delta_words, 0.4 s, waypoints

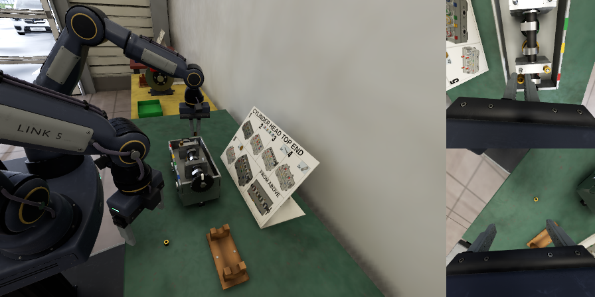R -159 423 291, 0 100 0, 37 0 93, 93. L -91 426 706, 0 100 0, -98 0 -19, 12. Base. Camera 629, 3 58 82, 100 -5 0

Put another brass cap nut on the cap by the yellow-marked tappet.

R right 0 L left 1 down 1 away 1 tipaway 0 close 12
